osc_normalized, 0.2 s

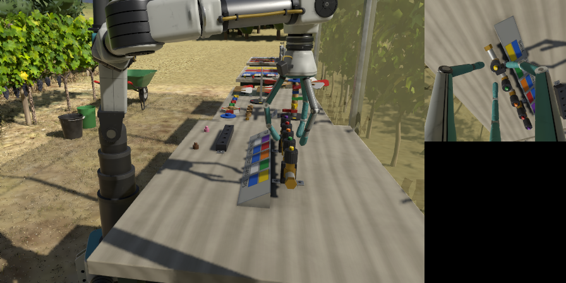R 464 -557 142, 0 -1 -100, -18 98 -1, 60, tips 0 -36 199, 32 18 200, -31 18 199. Base. Camera 103 -1269 387, 21 93 -31, 98 -22 0

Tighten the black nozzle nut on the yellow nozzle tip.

[-0.004, -0.002, 0.193, 0.007, 0.010, 0.004, 0.31, 0.000, 0.000, 0.000, 0.000, 0.000, 0.000, 0.000, 0.000, 0.000, 0.000, 0.000, 0.000]
